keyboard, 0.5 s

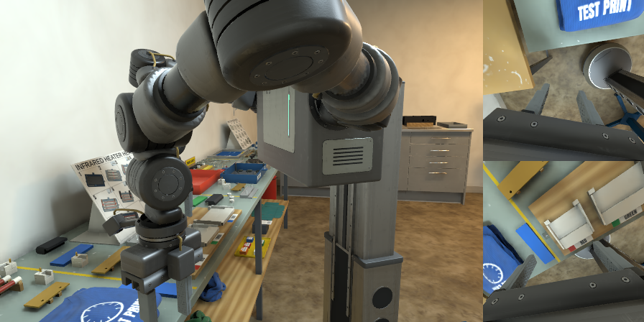R -191 314 855, 0 100 0, 56 0 83, 110. L -114 313 441, 0 100 0, 58 0 82, 54. Base. Camera 461, 0 18 98, 100 2 0

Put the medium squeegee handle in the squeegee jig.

L> d1 f2 s4 q1
